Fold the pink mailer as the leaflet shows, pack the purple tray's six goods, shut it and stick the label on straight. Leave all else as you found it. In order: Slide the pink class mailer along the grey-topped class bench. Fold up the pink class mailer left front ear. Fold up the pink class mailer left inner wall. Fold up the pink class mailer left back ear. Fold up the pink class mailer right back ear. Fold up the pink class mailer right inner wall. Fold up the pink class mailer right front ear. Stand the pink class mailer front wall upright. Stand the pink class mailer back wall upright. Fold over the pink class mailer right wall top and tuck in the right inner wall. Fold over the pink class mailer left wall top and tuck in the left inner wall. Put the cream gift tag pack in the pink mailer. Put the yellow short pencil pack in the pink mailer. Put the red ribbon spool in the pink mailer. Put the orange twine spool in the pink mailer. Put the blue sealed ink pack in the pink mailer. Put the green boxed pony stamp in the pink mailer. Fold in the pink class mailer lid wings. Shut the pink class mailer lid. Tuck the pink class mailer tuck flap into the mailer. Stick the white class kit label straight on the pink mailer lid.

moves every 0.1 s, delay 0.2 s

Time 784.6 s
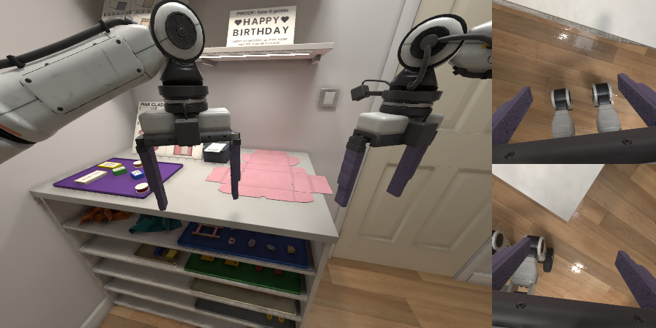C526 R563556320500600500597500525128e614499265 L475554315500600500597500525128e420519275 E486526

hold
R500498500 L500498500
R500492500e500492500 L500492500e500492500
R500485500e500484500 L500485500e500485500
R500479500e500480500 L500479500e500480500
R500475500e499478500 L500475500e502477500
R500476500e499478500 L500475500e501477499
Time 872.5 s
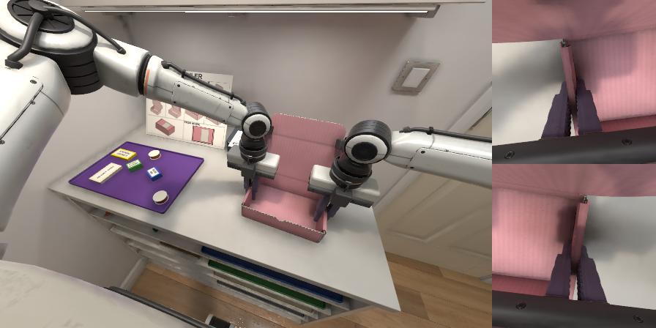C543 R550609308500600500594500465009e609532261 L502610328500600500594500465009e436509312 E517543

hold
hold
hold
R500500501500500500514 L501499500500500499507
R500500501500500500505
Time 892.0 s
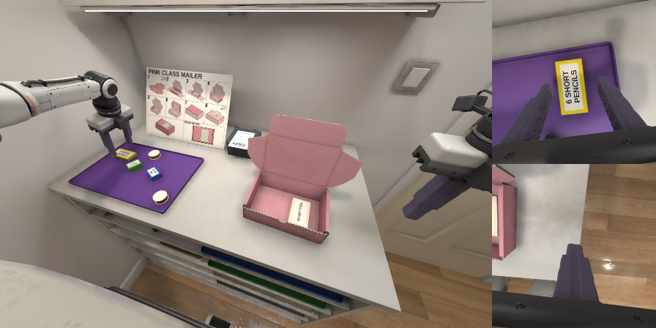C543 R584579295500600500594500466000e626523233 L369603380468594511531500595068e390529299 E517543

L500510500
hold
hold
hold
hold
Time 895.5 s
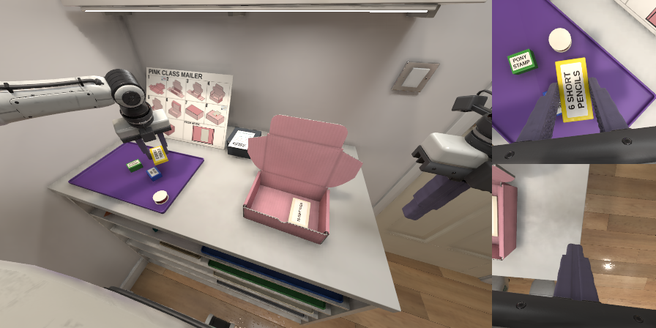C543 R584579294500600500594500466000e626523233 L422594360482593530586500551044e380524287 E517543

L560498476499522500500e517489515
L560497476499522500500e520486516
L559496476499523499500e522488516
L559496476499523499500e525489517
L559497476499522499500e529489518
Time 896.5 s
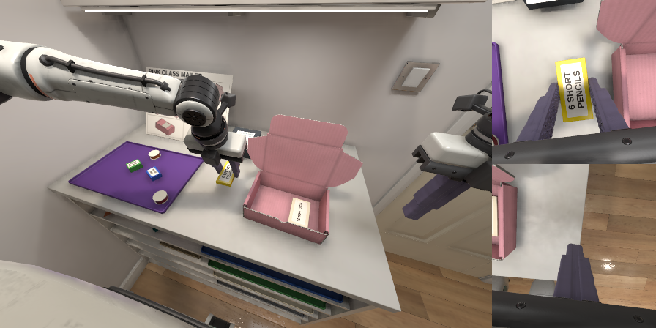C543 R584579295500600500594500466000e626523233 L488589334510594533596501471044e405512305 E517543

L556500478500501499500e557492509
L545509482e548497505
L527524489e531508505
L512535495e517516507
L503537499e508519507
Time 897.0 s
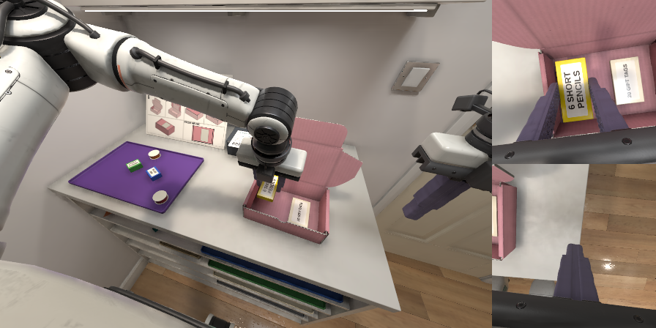C543 R584579295500600500594500466000e626523233 L516592323511594532594501465044e435508312 E517543

L500532500e505517505
L500525500e505512503
L500516500e504508502
L499506500
L499501500
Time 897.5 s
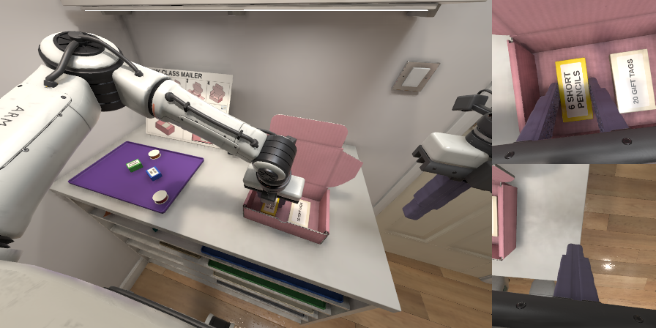C543 R584579294500600500594500466000e626523233 L518609322512594532594500465044e441517315 E517543

hold
hold
L500500500500500500515
L500500500500500500509
hold
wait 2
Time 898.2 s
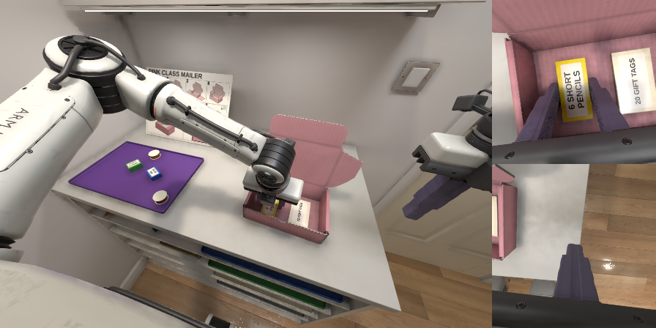C543 R584579294500600500594500466000e626523233 L518610322512594532594500465056e442518315 E517543

hold
L500486500
L500462501
L490452503
L472461507e465479491
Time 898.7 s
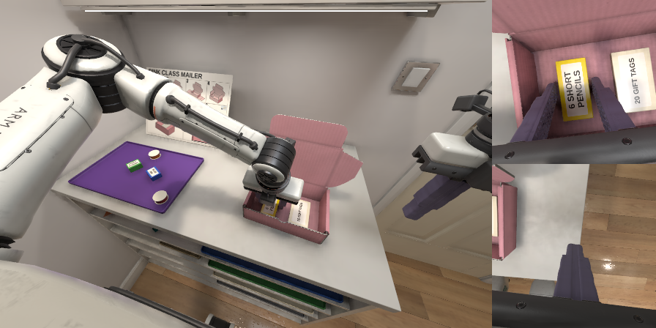C543 R584579294500600500594500466000e626523233 L518607322512594532594500465053e441517315 E517543

L456476512
L447490515
L444499513499503501500
L443504509498509502500e438512479
L442507504497515503500e439516473
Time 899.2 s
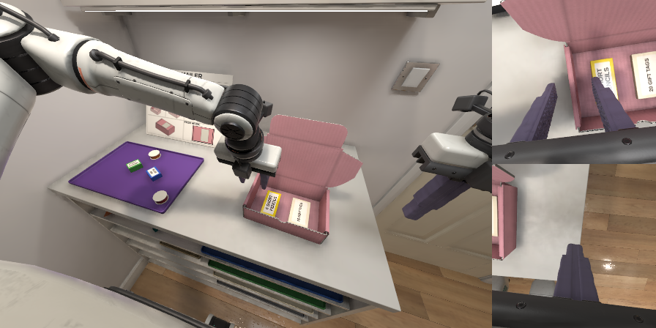C543 R584579295500600500594500466000e626523233 L500590327512594532594500465053e419510309 E517543

L442509500497520504500e441521468
L442511498496523505500
L442511497496524506500
L441511496496525506500
L441511497496525506500
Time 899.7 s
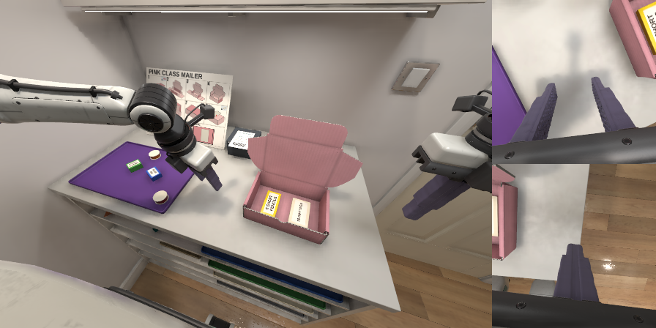C543 R584579295500600500594500466000e626523233 L468594328516596523578501438053e385521293 E517543

L440511498495525506500
L440510497495525506500
L454508497497519504500
L478504499
L495501501499502502500
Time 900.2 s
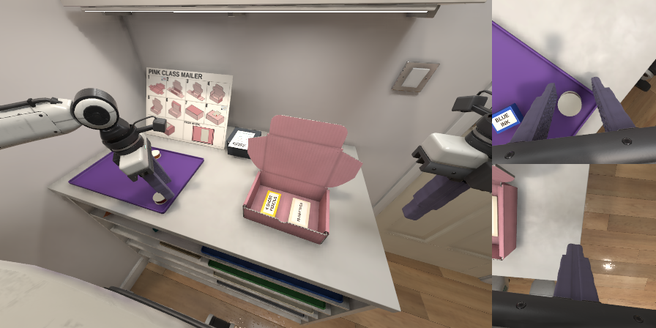C543 R584579294500600500594500466000e626523233 L436600326515599507540500409053e369534272 E517543

hold
hold
L499509500
L499518500
L500521500
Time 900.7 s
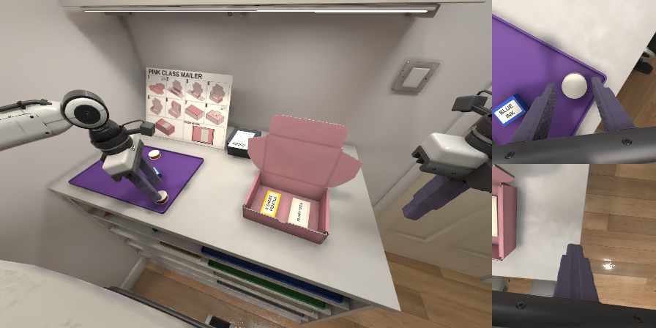C543 R584579294500600500594500466000e626523233 L430601325513599504533499406053e368536269 E517543

L500520500
L500512500
hold
hold
L500500500501500500481
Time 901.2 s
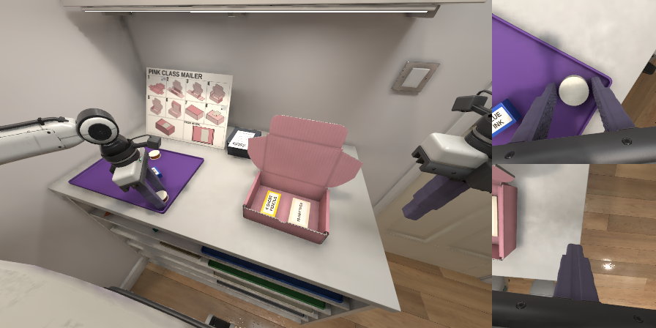C543 R584579294500600500594500466000e626523233 L430610325513599504533499406053e368536270 E517543

hold
hold
hold
hold
hold
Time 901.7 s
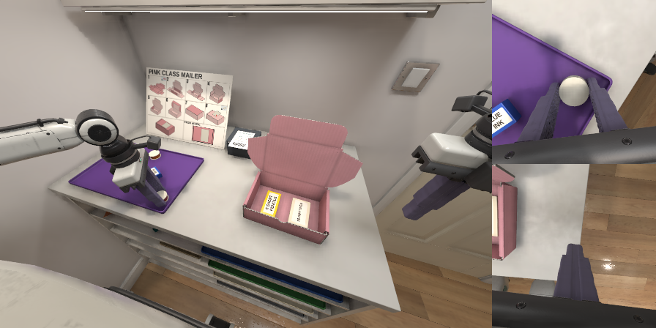C543 R584579295500600500594500466000e626523233 L430610325513599505533500406041e368537269 E517543

L500500500500500500492
hold
L501496500500499500500
L506477501500497500500
L514459501500494500500
L532466501499487500500e514480524
L550482501499480500500
L557490502500476500500
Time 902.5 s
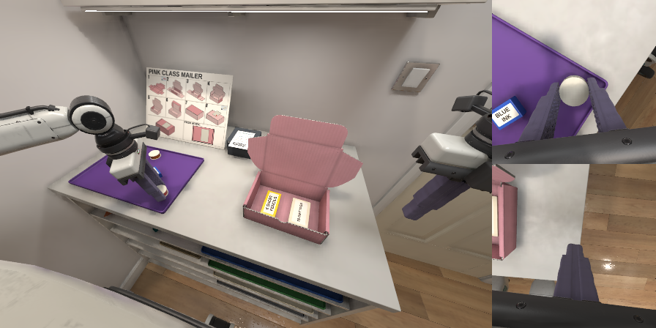C543 R584579294500600500594500466000e626523233 L433601326513599506538501408041e369535271 E517543

L558492501500475500500
L558492501500476499500
L558493501500476499500e547474536
L557493502500475499500e553475532
L557492501500476499500e556478527
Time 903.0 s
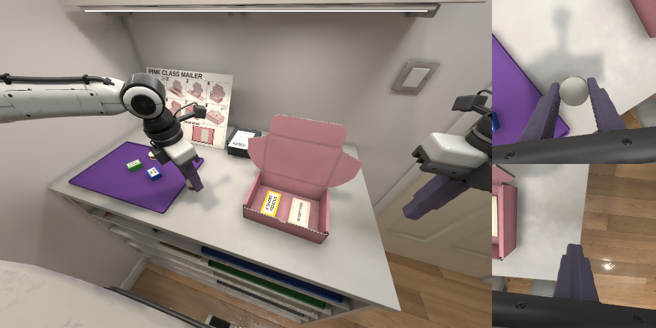C543 R584579295500600500594500466000e626523233 L463593327508599510574501432041e387520294 E517543

L558493499500482498500e557484522
L558495496501489499500e557488517
L558498493500495499500e556493513
L558499492500498499500e555497509
L558499492e555499504
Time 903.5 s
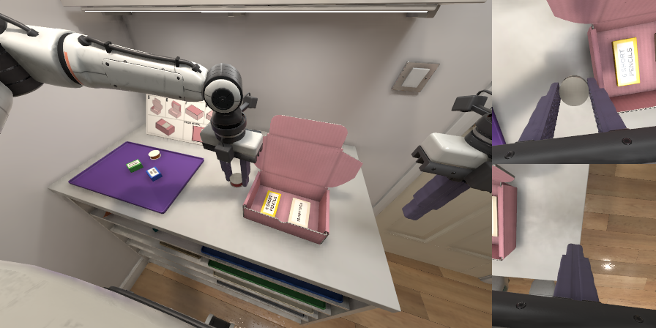C543 R584579294500600500594500466000e626523233 L495590327504599513593501464041e419508309 E517543

L558499492e555501500
L558498492e554504497
L555501492e551506494
L542514494e540511495
L527525497
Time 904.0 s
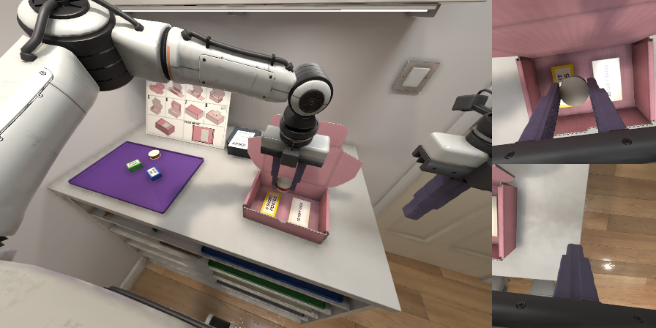C543 R584579295500600500594500466000e626523233 L527589322504599512594501466041e451508311 E517543

L513531500
L503532501
L499527501
L499520500
L500511500
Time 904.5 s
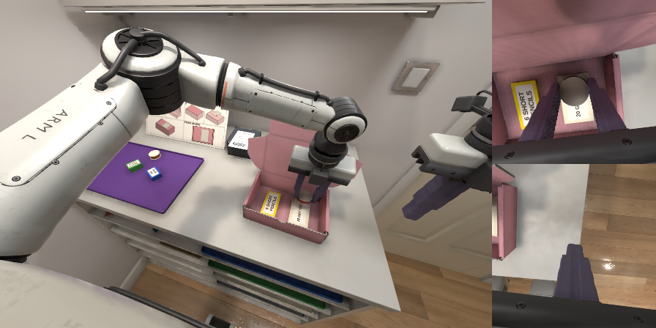C543 R584579294500600500594500466000e626523233 L541602321504599513594500466041e465517310 E517543

L500503500
hold
hold
L500500500500500500522
hold
hold
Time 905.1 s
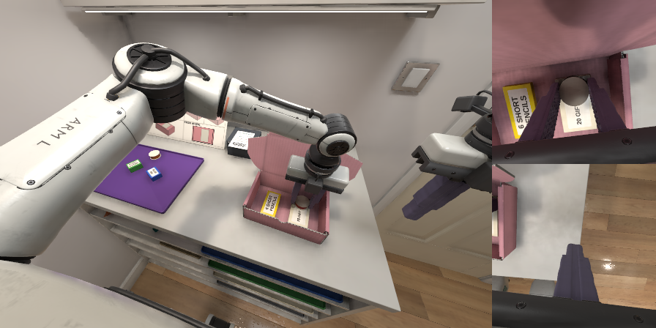C543 R584579294500600500594500466000e626523233 L541608321505599513594500465041e465520311 E517543

hold
hold
hold
L500495500
L499473501e496482496
L494453502
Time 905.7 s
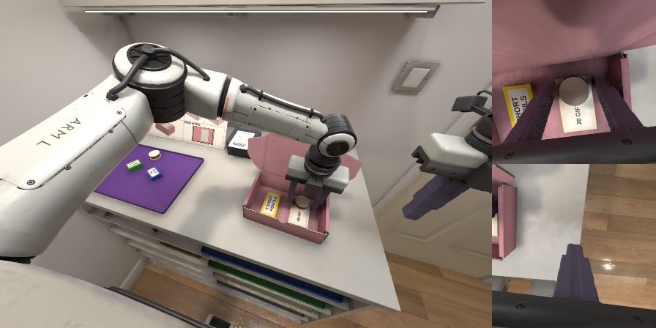C543 R584579294500600500594500466000e626523233 L540608320505599513594500465063e465520311 E517543

L475459507
L455477514
L444491517e445491507
L441498517e443496504
L440500517e443500500
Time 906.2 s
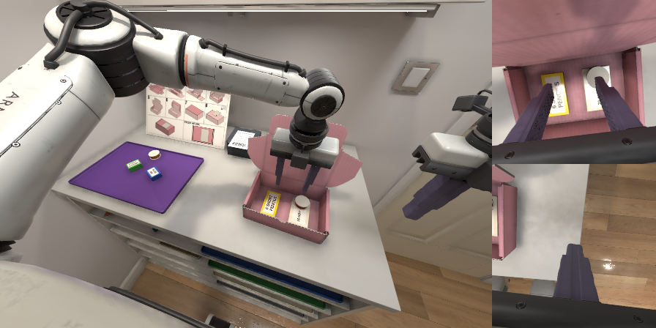C543 R584579294500600500594500466000e626523233 L527590325505599513594500465063e453510311 E517543

L440501518e444502496
L441501519e446504493
L442502521e449507490
L443504524e453511488
L444506526e458512486
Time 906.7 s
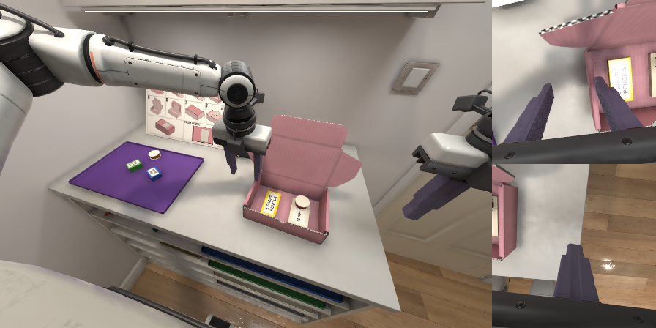C543 R584579295500600500594500466000e626523233 L494590334506599513594499465063e421510310 E517543

L445507527e463511485
L446507528
L446507528
L446507528
L445507528e479509486
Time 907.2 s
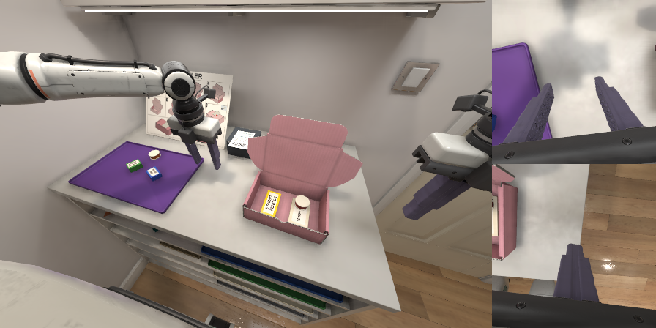C543 R584579295500600500594500466000e626523233 L463593349505599513594499465063e398516302 E517543

L445506528
L446506528
L446507527
L446507528
L446507528e499505500
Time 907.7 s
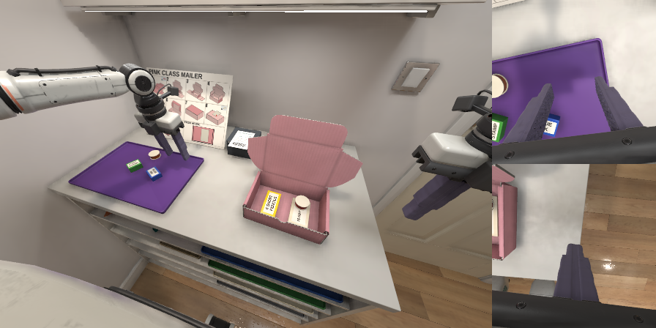C543 R584579295500600500594500466000e626523233 L432597364505599513594499465063e386523294 E517543

L446507528e503503503
L450505526e506504506
L470503516
L491501506
hold
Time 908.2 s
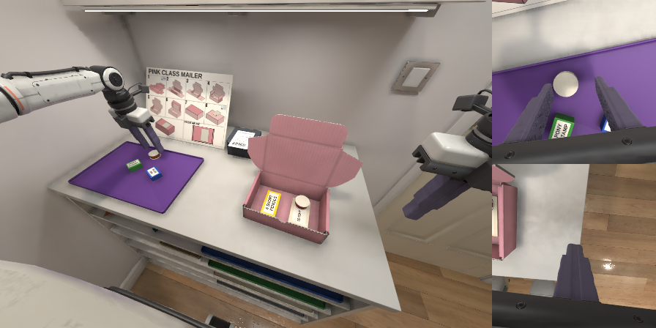C543 R584579294500600500594500466000e626523233 L403601378505599512594499465063e386527295 E517543

hold
hold
hold
L499509501500500500505
L498518502
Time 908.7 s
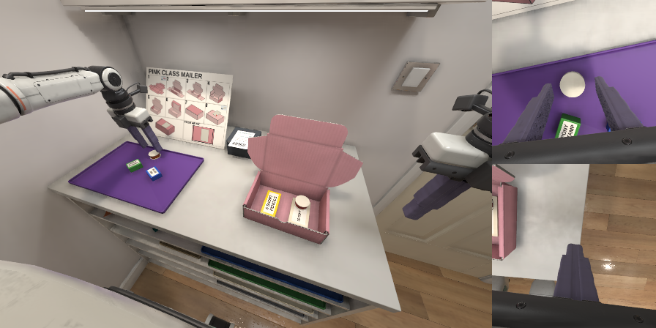C543 R584579295500600500594500466000e626523233 L403601378505599513594500465063e387527296 E517543

L498521502
L500519501
L500512500
hold
L500500500
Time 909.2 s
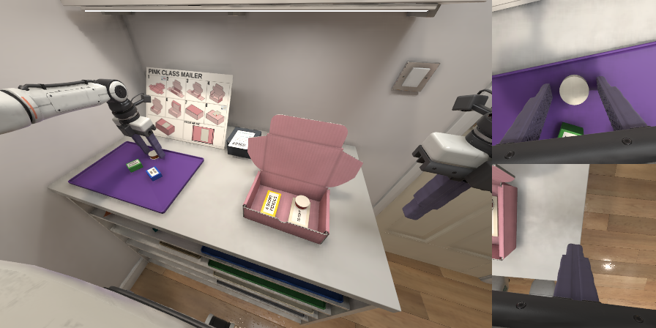C543 R584579294500600500594500466000e626523233 L402609379505599513594500465068e388530297 E517543

hold
hold
hold
L500500500500500500466
hold
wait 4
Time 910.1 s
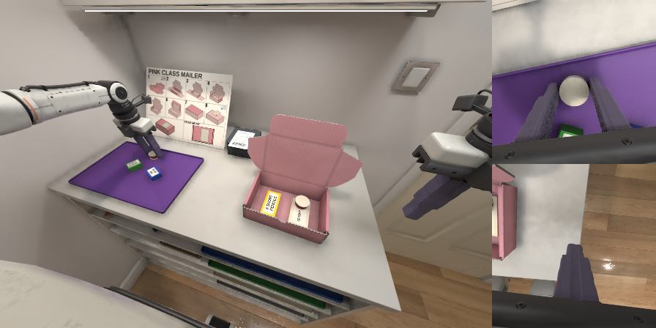C543 R584579295500600500594500466000e626523233 L402610379505599513594500465041e388530297 E517543

L500500500500500500492
hold
L504488498
L510465494
L524460487e494482491
L541476477
L552491471
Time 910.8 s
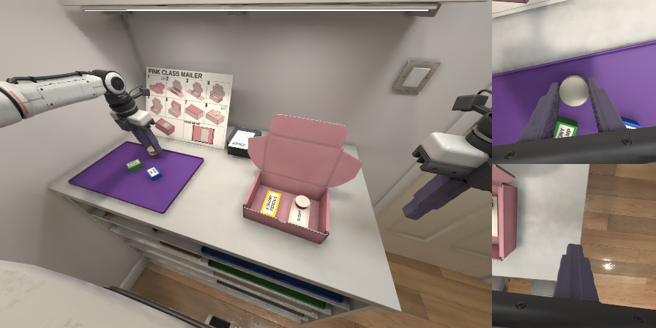C543 R584579294500600500594500466000e626523233 L406600377505599514594500466041e386528295 E517543

L555496470
L555495470e504492502
L555495469e508490505
L556495469e512489508
L556495470
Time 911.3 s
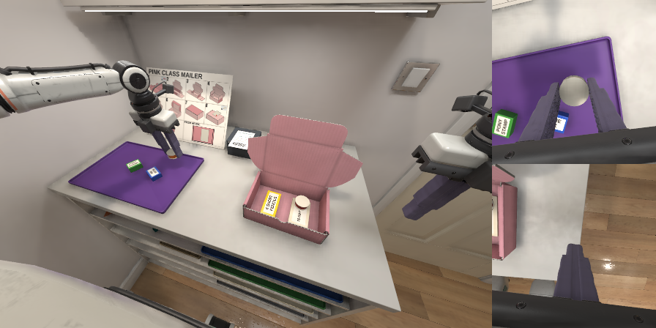C543 R584579294500600500594500466000e626523233 L434595362504599514594501466041e385523293 E517543

L555495470
L555496469
L555495470e529486516
L555495470e534484516
L555495470e537486515
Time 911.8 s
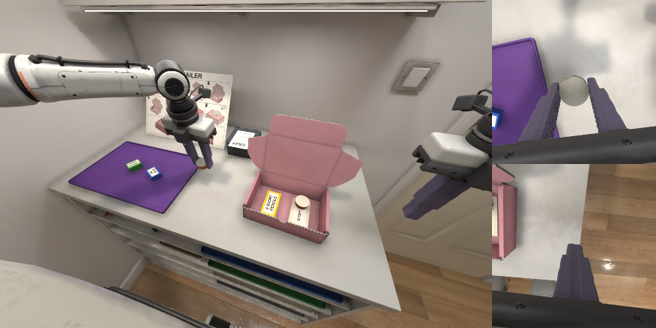C543 R584579295500600500594500466000e626523233 L465592345504599513594501466041e395517300 E517543

L555496470e541488514
L555496470e545489513
L555497470e548489510
L555498471
L555499471
